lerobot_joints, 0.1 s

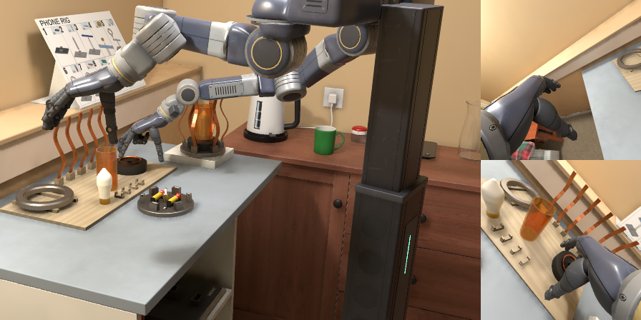R joints 11 57 -73 53 51 -39 5, 639 23 76, 7 8 -99, 81 58 10, 96, tips 15 -12 123, 24 106 124, 6 106 125, -10 40 66, -21 39 60. L joints 10 94 84 120 -48 -101 -96, 312 517 322, 17 10 -98, -86 -47 -20, 96, tips 15 12 123, 21 -106 124, 4 -106 125, -13 -107 122, -28 -104 102. Torso joints 710. Base. Camera -532 1236 637, 53 -79 -32, -82 -57 4
{"right_j1.pos": 10.8, "right_j2.pos": 56.6, "right_j3.pos": -73.1, "right_j4.pos": 53.0, "right_j5.pos": 51.1, "right_j6.pos": -39.2, "right_j7.pos": 5.4, "right_grip.pos": 100, "right_thumb_x.pos": 14.9, "right_thumb_y.pos": -11.9, "right_thumb_z.pos": 123.0, "right_index_x.pos": 23.8, "right_index_y.pos": 105.6, "right_index_z.pos": 124.3, "right_middle_x.pos": 5.9, "right_middle_y.pos": 106.1, "right_middle_z.pos": 125.3, "right_ring_x.pos": -9.8, "right_ring_y.pos": 40.3, "right_ring_z.pos": 66.1, "right_little_x.pos": -21.0, "right_little_y.pos": 38.7, "right_little_z.pos": 60.0, "left_j1.pos": 10.1, "left_j2.pos": 93.9, "left_j3.pos": 84.1, "left_j4.pos": 120.5, "left_j5.pos": -47.9, "left_j6.pos": -101.3, "left_j7.pos": -95.8, "left_grip.pos": 100, "left_thumb_x.pos": 15.1, "left_thumb_y.pos": 12.0, "left_thumb_z.pos": 123.1, "left_index_x.pos": 21.1, "left_index_y.pos": -105.7, "left_index_z.pos": 124.2, "left_middle_x.pos": 4.0, "left_middle_y.pos": -106.2, "left_middle_z.pos": 125.3, "left_ring_x.pos": -12.5, "left_ring_y.pos": -106.9, "left_ring_z.pos": 121.5, "left_little_x.pos": -28.2, "left_little_y.pos": -104.4, "left_little_z.pos": 102.2, "t1.pos": 710.3, "forward.pos": 0.0, "left.pos": 0.0, "turn_left.pos": 0.0}

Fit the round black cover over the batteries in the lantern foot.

{"right_j1.pos": 6.2, "right_j2.pos": 57.9, "right_j3.pos": -70.2, "right_j4.pos": 46.1, "right_j5.pos": 36.7, "right_j6.pos": -38.7, "right_j7.pos": 25.2, "right_grip.pos": 100, "right_thumb_x.pos": 15.0, "right_thumb_y.pos": -12.7, "right_thumb_z.pos": 122.8, "right_index_x.pos": 23.9, "right_index_y.pos": 105.1, "right_index_z.pos": 124.0, "right_middle_x.pos": 5.9, "right_middle_y.pos": 106.3, "right_middle_z.pos": 125.3, "right_ring_x.pos": -9.9, "right_ring_y.pos": 39.6, "right_ring_z.pos": 65.4, "right_little_x.pos": -20.7, "right_little_y.pos": 38.6, "right_little_z.pos": 60.0, "left_j1.pos": 10.1, "left_j2.pos": 93.9, "left_j3.pos": 84.1, "left_j4.pos": 120.5, "left_j5.pos": -47.9, "left_j6.pos": -101.3, "left_j7.pos": -95.8, "left_grip.pos": 100, "left_thumb_x.pos": 15.0, "left_thumb_y.pos": 12.0, "left_thumb_z.pos": 123.1, "left_index_x.pos": 21.1, "left_index_y.pos": -105.7, "left_index_z.pos": 124.2, "left_middle_x.pos": 4.0, "left_middle_y.pos": -106.2, "left_middle_z.pos": 125.3, "left_ring_x.pos": -12.6, "left_ring_y.pos": -106.9, "left_ring_z.pos": 121.5, "left_little_x.pos": -28.2, "left_little_y.pos": -104.4, "left_little_z.pos": 102.2, "t1.pos": 710.3, "forward.pos": 0.0, "left.pos": 0.0, "turn_left.pos": 0.0}
